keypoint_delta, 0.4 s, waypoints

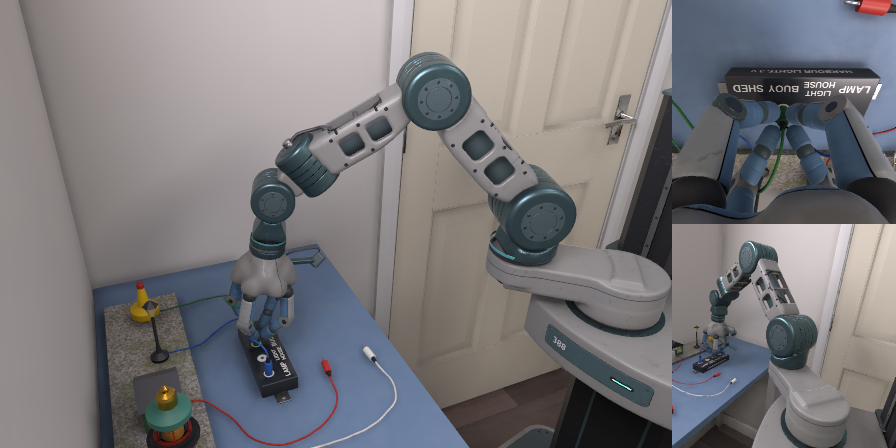R -131 634 759, -14 99 -4, -37 -9 -92, 17, tips 0 -19 157, 16 0 157, 0 17 157, -18 0 157. Camera 699, 1 48 87, 100 -1 0

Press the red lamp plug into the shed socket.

R499498500507502517494499484t500492500i511500500m500510500r491500500
